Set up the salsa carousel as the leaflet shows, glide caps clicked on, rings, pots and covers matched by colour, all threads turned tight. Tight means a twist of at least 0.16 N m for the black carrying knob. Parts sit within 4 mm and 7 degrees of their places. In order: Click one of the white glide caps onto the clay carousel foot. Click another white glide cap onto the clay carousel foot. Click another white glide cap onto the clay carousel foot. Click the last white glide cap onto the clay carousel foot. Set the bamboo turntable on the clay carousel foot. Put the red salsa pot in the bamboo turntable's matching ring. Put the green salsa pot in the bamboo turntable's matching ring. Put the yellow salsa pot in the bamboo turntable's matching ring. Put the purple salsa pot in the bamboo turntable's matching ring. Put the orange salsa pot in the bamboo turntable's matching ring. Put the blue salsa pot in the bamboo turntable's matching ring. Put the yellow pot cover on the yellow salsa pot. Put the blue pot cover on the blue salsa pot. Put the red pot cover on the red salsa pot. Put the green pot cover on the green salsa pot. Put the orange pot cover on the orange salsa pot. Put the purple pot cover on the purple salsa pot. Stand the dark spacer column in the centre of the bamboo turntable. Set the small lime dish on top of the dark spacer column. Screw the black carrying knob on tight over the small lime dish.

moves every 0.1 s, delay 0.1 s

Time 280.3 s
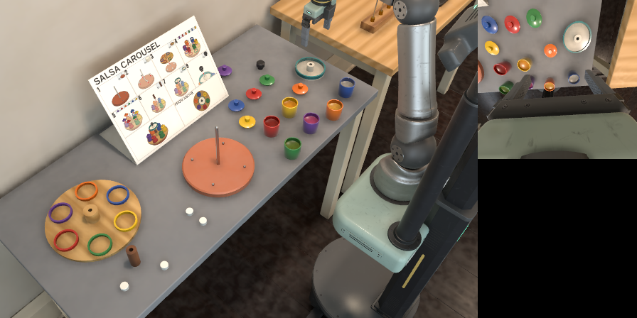C551 R560747572500600500566500575110e601665495

hold
B500505500
B500517500
B500533500
B500545500
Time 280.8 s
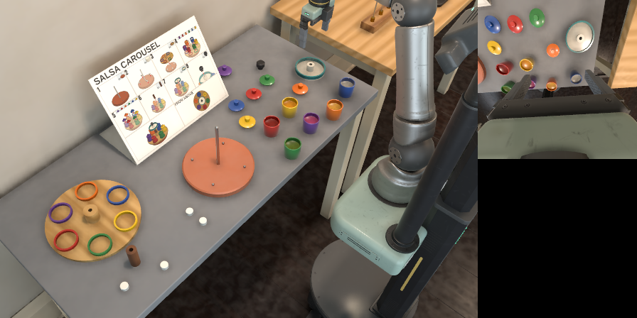C551 R555747567500600500566500575110e596665490

B500552499
B500552499
B500546500
B500533500
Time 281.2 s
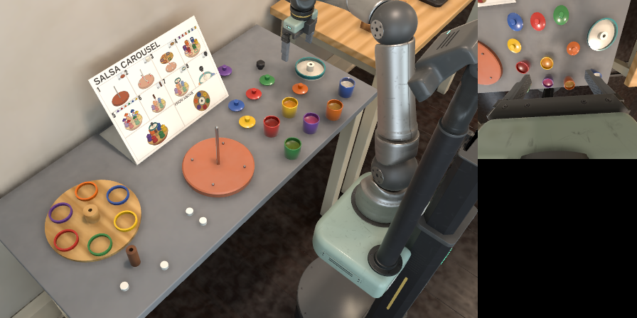C551 R540746550500600500566500575110e581665473

B500518500
hold
hold
hold
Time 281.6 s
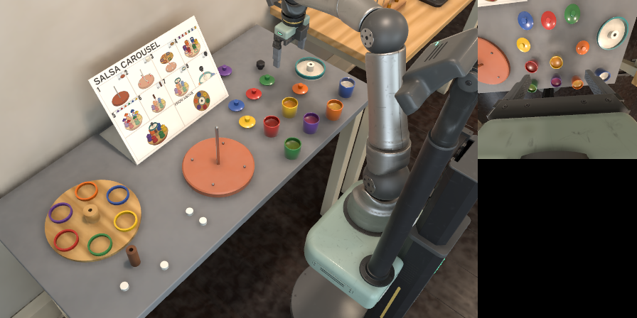C551 R537747547500600500566500575110e578665469

hold
hold
hold
R495502491500498500460
R489504481500496500460
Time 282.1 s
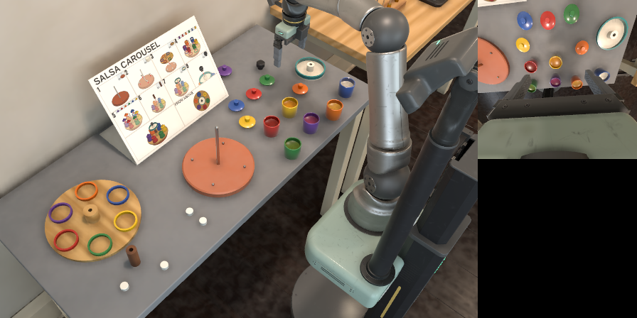C551 R537747547500600500566500575110e578665469

R483506469500494500460
R478509461500493500463
R476510457500492500500
R475511455500491500500
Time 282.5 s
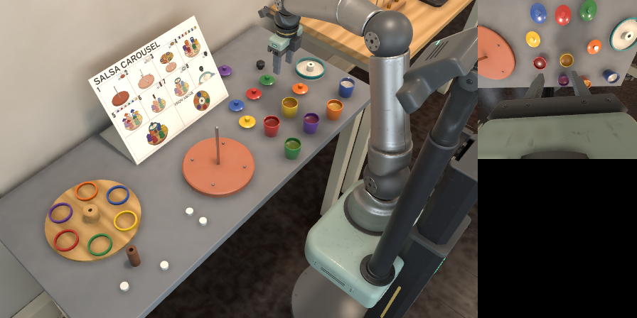C551 R529750532500600500559500581040e579662461

R475512455500491500500
R475512455500492500500
R475513456499492500500
R475513456499491500500
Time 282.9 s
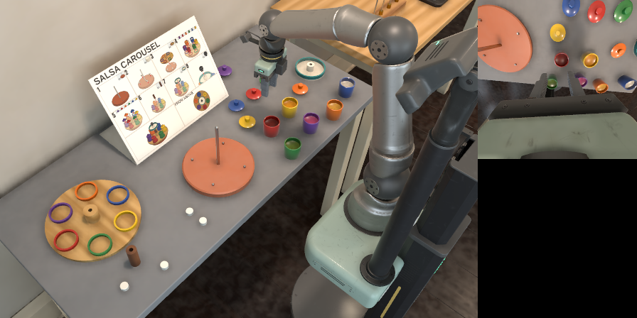C551 R518755512500600500547499588040e578661454

R475514456500491500500
R475514455500492500500
R475515456500492501500
R475516456499491501500
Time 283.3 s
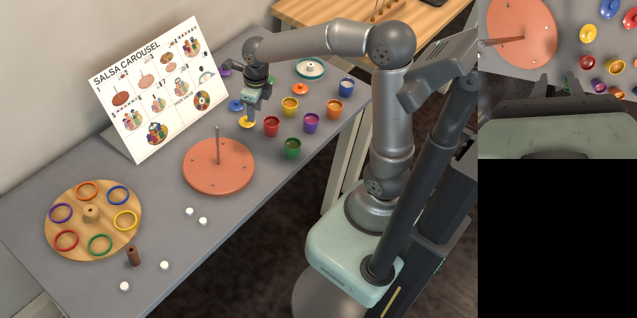C551 R507762492500600500535499594040e576661451

R476516456499491500500
R475517457500492500500
R476518456500492500500
R476518457500491500500
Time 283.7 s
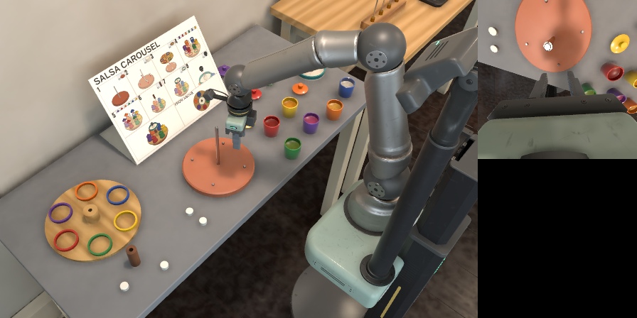C551 R496769472500600500523500597040e569663451

R476518457500492500500
R476519457499492501500
R476519457499492501500
R476520458500492500500
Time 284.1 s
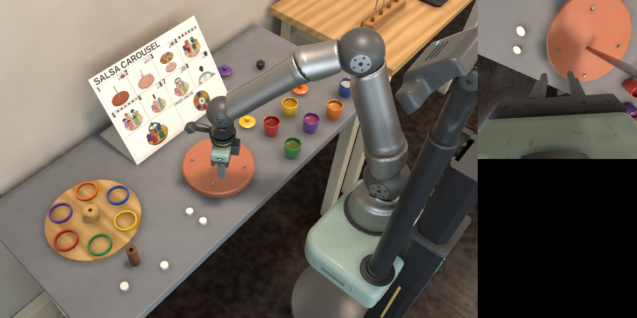C551 R486778453500600500510500599040e558667451

R476521458500492500500
R477520460500492500500
R482515468500494501500
R489510479500496501500
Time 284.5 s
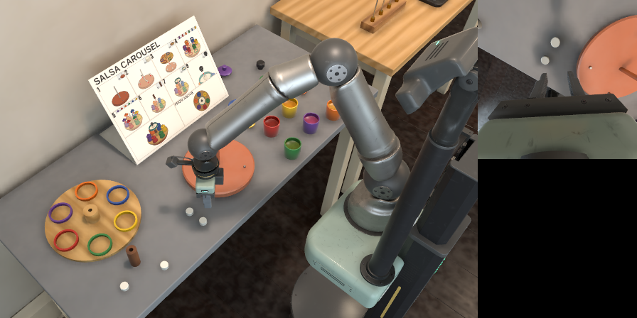C551 R476786435501600500498500600040e545673448

R495505490
R498502497
hold
hold
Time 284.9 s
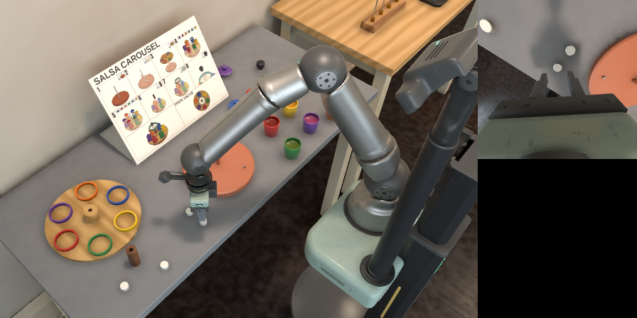C551 R474788431500600500496500600040e543674448

hold
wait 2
R500508500
R500518501500499500500
R499526501
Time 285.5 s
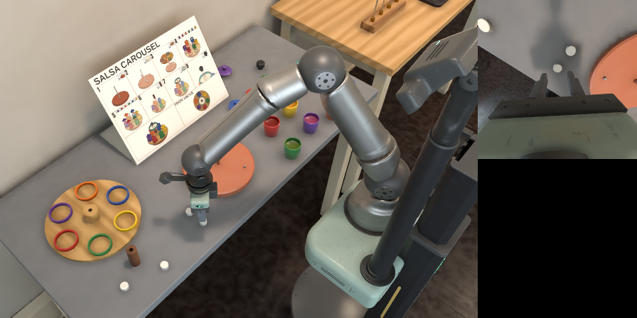C551 R474792431500600500495500600040e541675448

R500528501
R500522500
R500512499
R500505500
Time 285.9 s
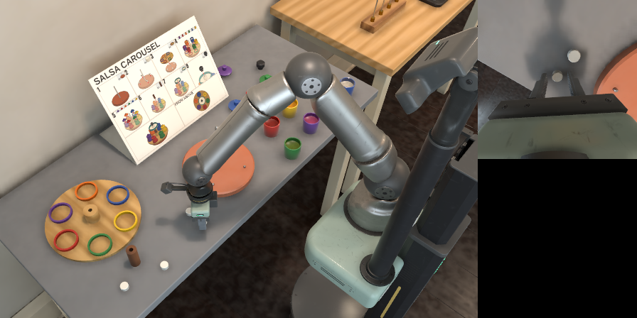C551 R474802431500600500495500600040e536679448

hold
hold
R500500500500500500460
hold
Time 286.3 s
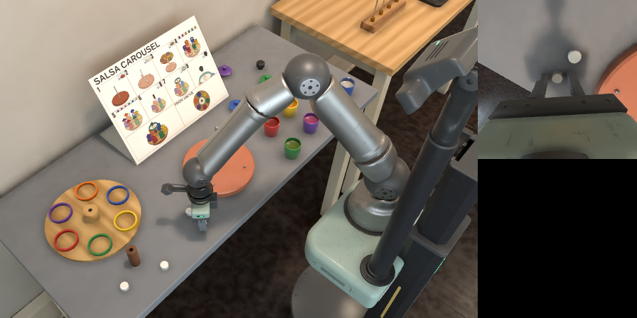C551 R474802431500600500495500600035e535679448

hold
hold
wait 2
R501492501
R503484504500501500500
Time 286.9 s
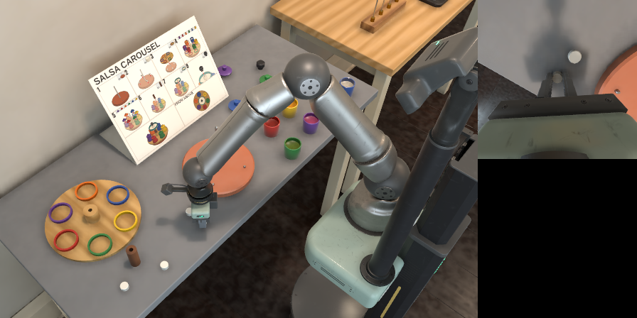C551 R474802431500600500495500600020e536679448

R510481514500504500500
R516482525499508500500
R522486534499510500500
R525490538500511499500
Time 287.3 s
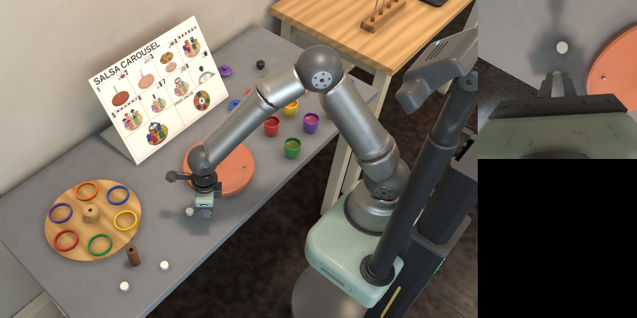C551 R480793442499600499505501600020e546672451

R526491540500512499500
R526491540500512500500
R526492539500512500500
R526492539501511499500
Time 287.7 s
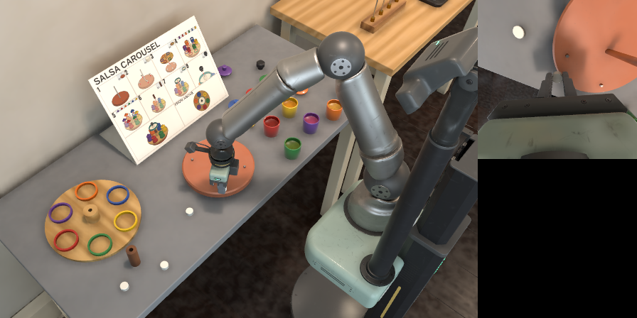C551 R490790457500600499521501598020e557668454

R526492539501511499500
R524492537500511500500
R518494528500509500500
R512496518500505500500
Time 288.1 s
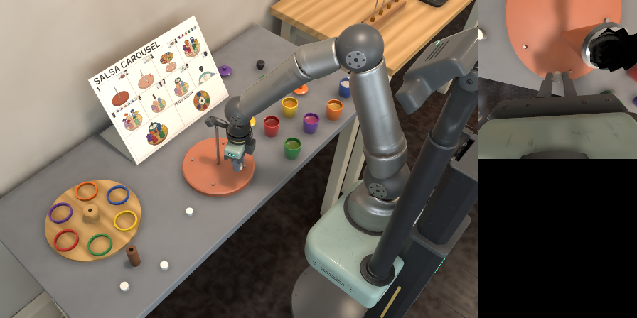C551 R501786474500600500538500593020e564665456

R506498509
hold
hold
hold
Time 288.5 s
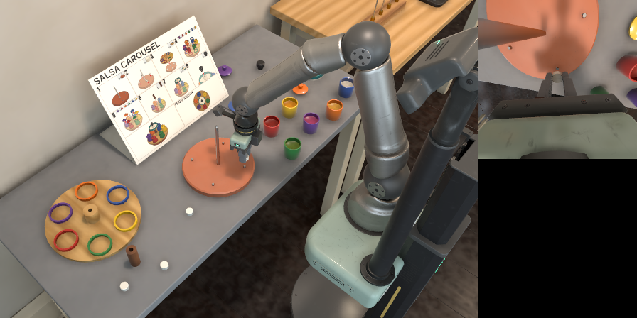C551 R503786477500600500540500592020e565665456

hold
hold
R500500500500501500500
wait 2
R500507500
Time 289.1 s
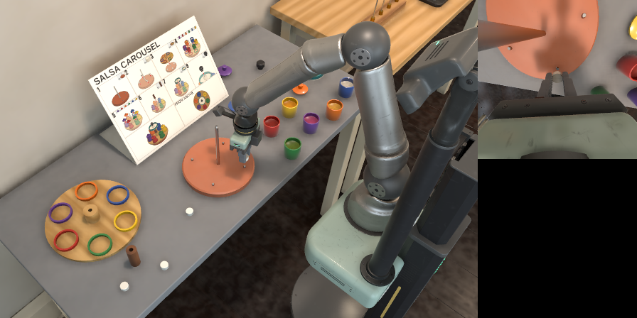C551 R503786477500600500541500591020e565665456

R500515500
R500519500
R500518500
R500514500
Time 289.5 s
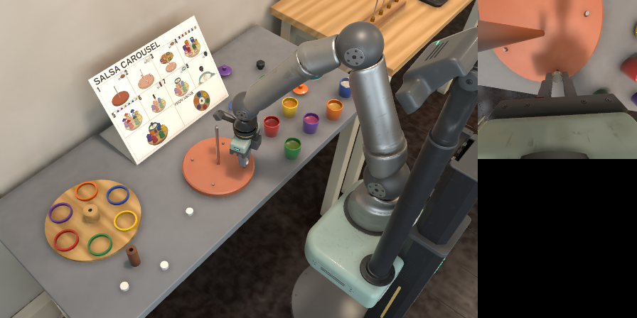C551 R503792477500600500541500591020e561667459

R500510500
R500507500
R500506500
R500506500
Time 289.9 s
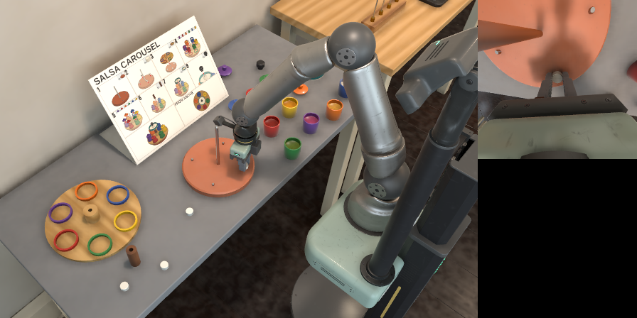C551 R503796477500600500541500591020e559668460

R500507500
R500507500500500499500
hold
R500503500500500500500
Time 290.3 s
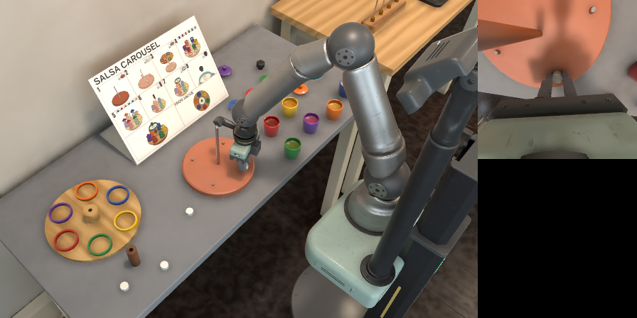C551 R503796477500600500541500591020e558668460

R500499500
R500498500
hold
hold
R500498500500500500515
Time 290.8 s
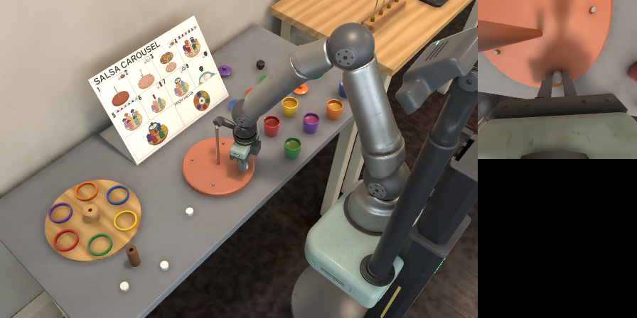C551 R503796477500600500541500591020e559668460

hold
hold
hold
hold
hold
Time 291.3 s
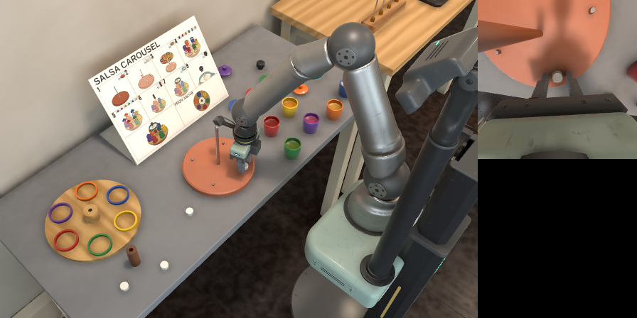C551 R503796477500600500541500591035e559668460

R499490499
R498480496500499500500
R491474486500497500500
R482475475500494500500
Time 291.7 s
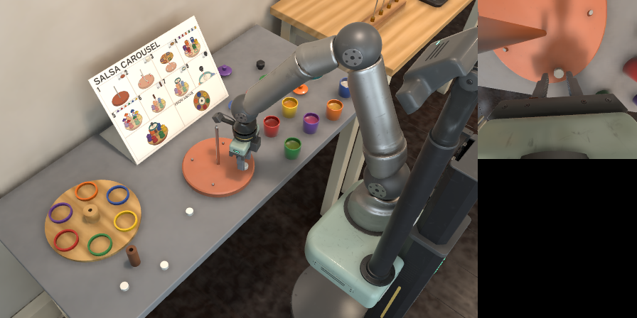C551 R501788474500600500539500592035e563665456

R476486465500491500500
R472497458500489500505e486505497
R470502456500489500500
R470503456500489500500
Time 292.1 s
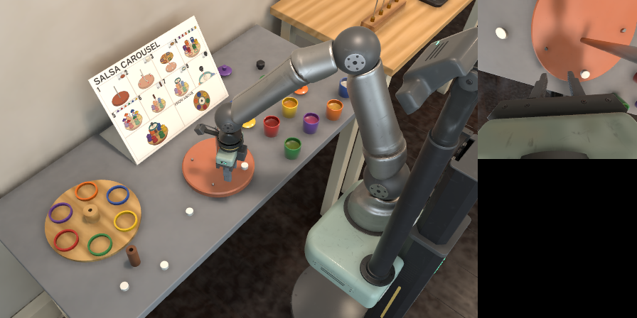C551 R490785457500600500524500597040e558667453

R470503455499489500500
R470503456499489500500
R471503456500489500500
R470503455500489500500
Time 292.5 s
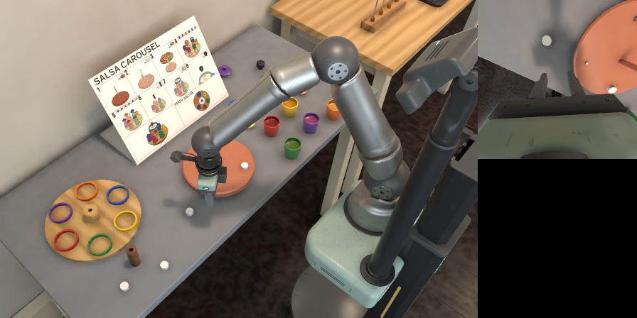C551 R477786437501600500507500600040e547672450

R470502456500489501500
R470502457500489501500
R470503456500489500500
R470503456500489500500
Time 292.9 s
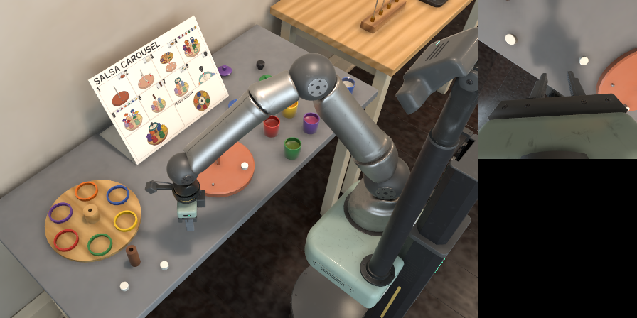C551 R463787417501600500490500600040e534680444

R470503455499489501500
R472503458500490501500
R478502467500492500500
R485501478500494500500
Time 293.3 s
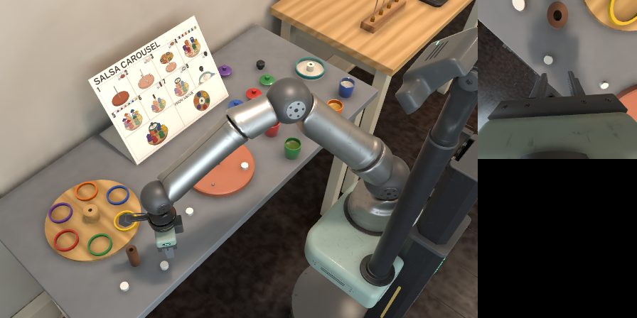C551 R452788399501600500475500597040e524689436

R492501490
hold
R500500500
hold
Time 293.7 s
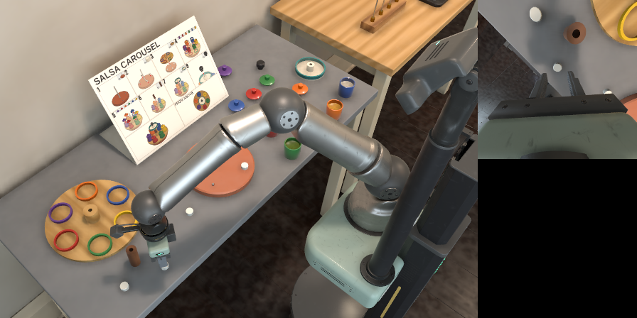C551 R450788396500600500473500596040e522691434

hold
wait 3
R500508500
R500518500
R500526500
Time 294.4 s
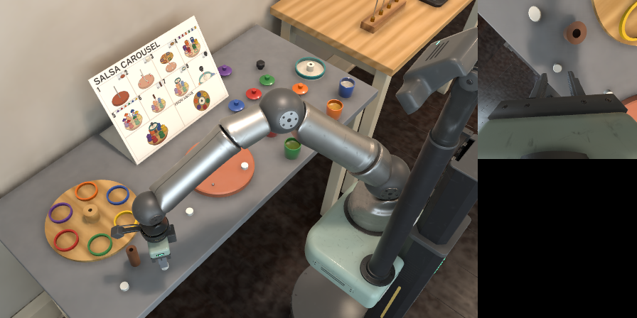C551 R450792396501600500473500596040e521693434

R500528501
R500522500
R500513500
hold
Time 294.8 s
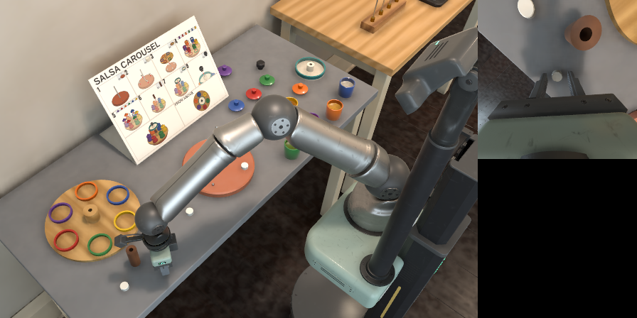C551 R450802396500600500473500596040e518696433

R500501500
R500500500500500500460
hold
R500500500
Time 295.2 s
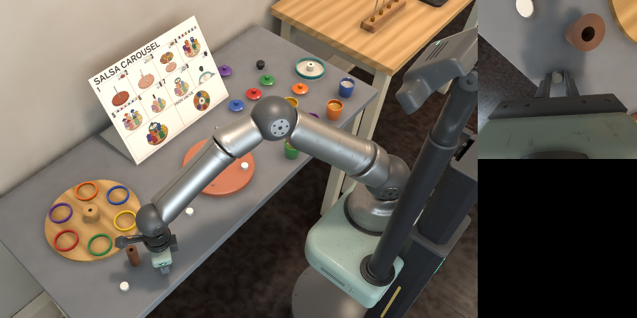C551 R450802397500600500473500596021e518697433

hold
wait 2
R501491501
R502483505
R509481518500504500500
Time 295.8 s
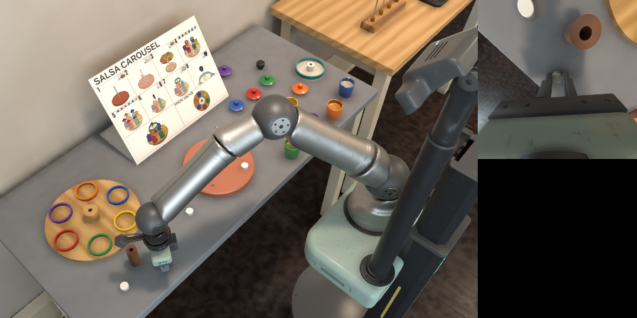C551 R450798397500600500473500596021e519694434

R516484533500508500500
R520488542499509500500
R521492544500509500500
R521493545500510499500
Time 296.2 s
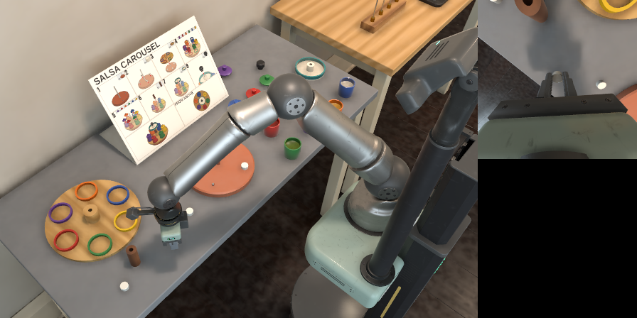C551 R458793414500600500486500599021e529684442

R522492544500510499500
R522493545500510500500
R522493544500510500500e522486519
R522493545500509499500
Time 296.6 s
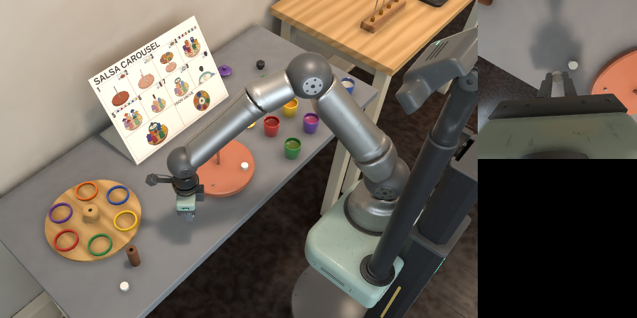C551 R468790434500600500501500600021e539677450

R521493545500509499500
R521493545501510500500
R521493543501509500500
R517495533500507499500
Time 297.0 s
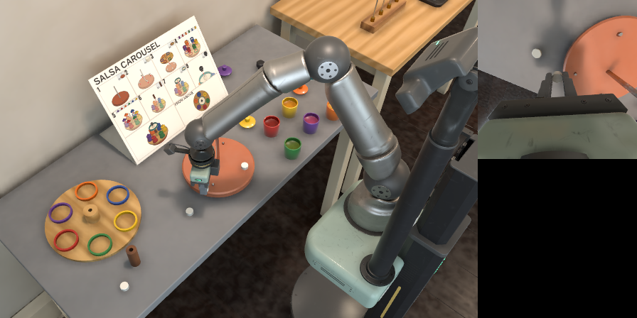C551 R478786456500600500517500599021e548672456

R510497521500505499500
R504499510
R502499503
hold
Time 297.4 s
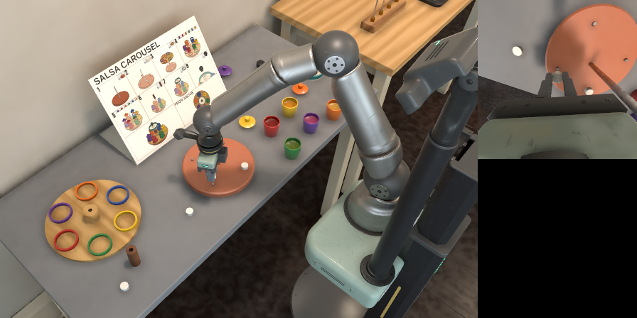C551 R480786460501600500520500598021e551671457

hold
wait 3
R500507500
R500515500
R499519500
